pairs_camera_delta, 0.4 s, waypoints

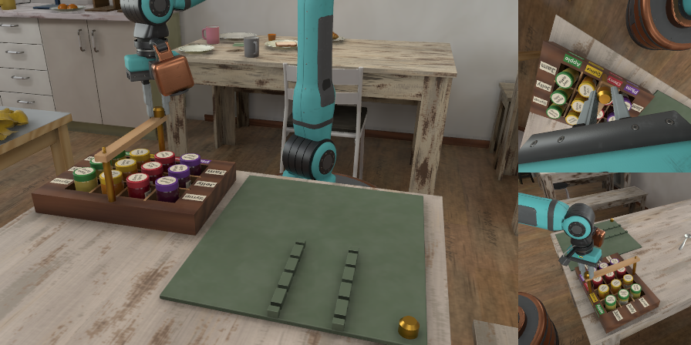R -223 -139 1049, 1 91 42, 91 -18 38, 24. Camera 467, -1 -91 -42

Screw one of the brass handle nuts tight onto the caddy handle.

position x=+0 y=+0 z=-1 rotation rx=+0.7 ry=+56.8 rz=+26.1 grip=-7
